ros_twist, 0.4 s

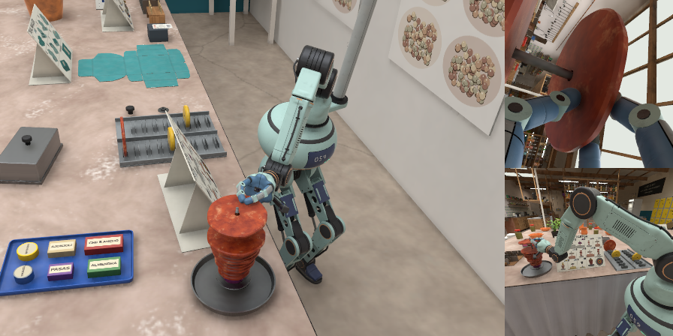R 396 -644 261, 49 -84 22, -10 20 98, 5, tips 0 -17 146, 6 4 147, -6 5 146. Base. Camera 1196 -1258 1060, -65 51 -56, 58 81 6

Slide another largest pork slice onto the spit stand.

twist: {linear: {x: 0.000, y: 0.000, z: -0.009}, angular: {x: 0.08, y: 0.05, z: 0.00}}
gripper: {position: 0.000}
thumb: {thumb_x: 0.000, thumb_y: 0.000, thumb_z: 0.000}
index: {index_x: 0.000, index_y: 0.000, index_z: 0.000}
middle: {middle_x: 0.000, middle_y: 0.000, middle_z: 0.000}
cmd_vel: {linear: {x: 0.000, y: 0.000}, angular: {z: 0.000}}
